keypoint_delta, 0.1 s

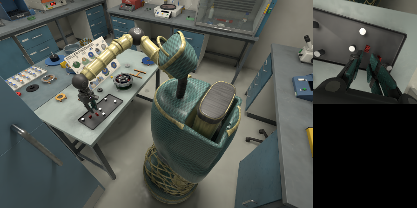R -425 775 663, -1 100 0, -55 -1 -83, 22. Base. Camera 837, 1 74 68, 100 -2 0

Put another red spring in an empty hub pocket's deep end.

R505511498502501498500501500 B500500500
